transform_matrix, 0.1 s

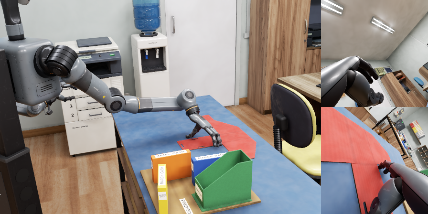R 491 -601 -2, -30 -1 -95, -5 -100 2, 96, tips 18 -37 106, 32 130 106, 6 131 108, -20 131 104. L 415 146 153, 91 -22 -35, -34 7 -94, 33, tips 17 -22 124, 26 -71 125, 6 -72 124, -15 -72 121. Base. Camera -805 -1327 765, 75 55 -36, 57 -82 -6
right matrix: 0.952 -0.045 -0.303 0.491 -0.050 -0.999 -0.009 -0.601 -0.302 0.023 -0.953 -0.002; gripper: 0.096; thumb: 0.018 -0.037 0.106; index: 0.032 0.130 0.106; middle: 0.006 0.131 0.108; ring: -0.020 0.131 0.104
left matrix: -0.231 -0.342 0.911 0.415 -0.973 0.074 -0.219 0.146 0.007 -0.937 -0.350 0.153; gripper: 0.033; thumb: 0.017 -0.022 0.124; index: 0.026 -0.071 0.125; middle: 0.006 -0.072 0.124; ring: -0.015 -0.072 0.121
base: 0.000 0.000 0.000

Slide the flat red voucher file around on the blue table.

right matrix: 0.947 0.104 -0.303 0.484 0.091 -0.994 -0.057 -0.601 -0.307 0.026 -0.951 -0.005; index: 0.031 0.129 0.106; ring: -0.021 0.131 0.104
left matrix: -0.231 -0.341 0.911 0.415 -0.973 0.074 -0.219 0.146 0.007 -0.937 -0.349 0.153; index: 0.026 -0.072 0.124; ring: -0.015 -0.073 0.121
